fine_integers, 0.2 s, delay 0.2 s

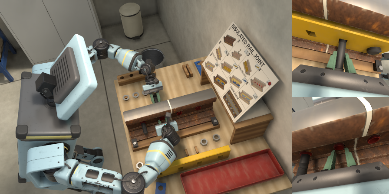R 574 -24 98, 0 81 -58, 100 1 0, 28. L 571 101 102, 1 -71 -71, -100 -2 1, 23. Base. Camera 452 -761 1316, 5 61 -79, 97 -23 -12
57415,-2448,9823,-16457,-16549,-8450,2830,57113,10086,10239,17819,-17352,7310,2298,0,0,0

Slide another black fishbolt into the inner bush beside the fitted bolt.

57364,-2406,9872,-16461,-16549,-8453,2829,57021,6829,10337,17814,-17339,7330,940,2,3,1
